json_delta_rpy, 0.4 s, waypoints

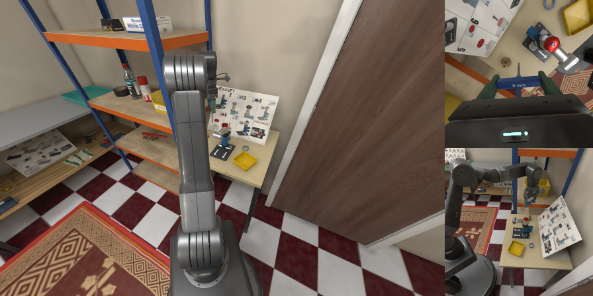R 665 -161 247, 1 0 -100, -100 -5 -1, 79. Base. Camera -80 -30 624, 72 -19 -67, -25 -97 0

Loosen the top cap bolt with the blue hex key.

{"arm": {"position": {"x": -56.5, "y": -36.1, "z": 50.7}, "rotation": {"roll": 0.0, "pitch": 0.5, "yaw": -40.7}, "grip": 0.63}, "base": {"forward": 0.0, "left": -0.1, "turn_left": 0.0}}
